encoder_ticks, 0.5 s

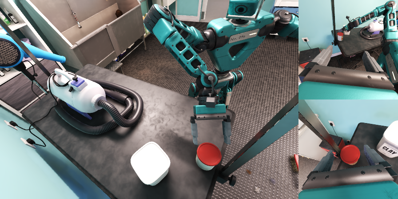R joints -19 132 5 118 54 -36 -87, 528 -387 159, 76 -20 -62, -26 -97 0, 94. L joints 64 50 -12 131 -68 73 4, 317 97 345, 24 -91 -33, -97 -24 -4, 94. Torso joints 256. Camera 688 -570 637, -65 3 -76, 21 97 -15
1835,3553,2107,3387,2661,1644,1055,94,2776,2616,1911,3543,1273,2874,2098,94,256

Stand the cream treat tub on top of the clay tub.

1770,3534,2133,3363,2605,1642,1089,94,2776,2617,1912,3544,1273,2873,2098,94,256
